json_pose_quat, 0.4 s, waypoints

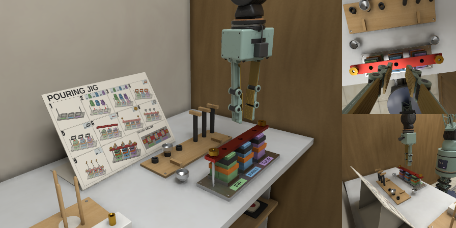R 703 0 189, 0 0 -100, -27 -96 0, 37. Camera 323 697 456, 66 -68 -32, -72 -69 -3
{"arm": {"position": [0.703, 0.000, 0.189], "rotation": [0.001, 0.990, -0.138, -0.001], "gripper": 0.037}}

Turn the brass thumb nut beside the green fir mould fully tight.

{"arm": {"position": [0.703, 0.033, 0.183], "rotation": [-0.002, 0.987, 0.162, 0.000]}}
